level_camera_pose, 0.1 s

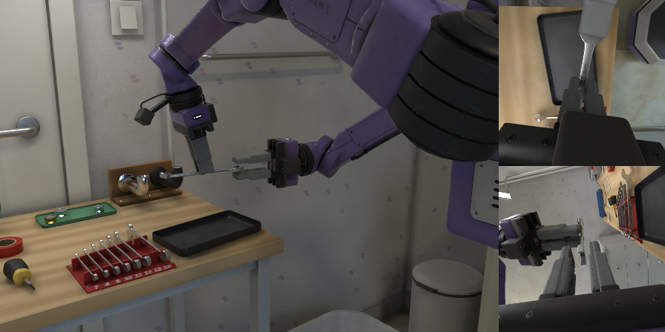R -21 246 959, -91 0 -42, 0 100 0, 22. L -90 234 927, 22 97 11, 43 0 -91, 10. Camera 391, 0 25 97, 100 1 0
R495562490409500458500600500022 L477558482522597511543500409010

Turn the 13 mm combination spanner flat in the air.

R494561490409500458500600500022 L478558482522597511543500409000
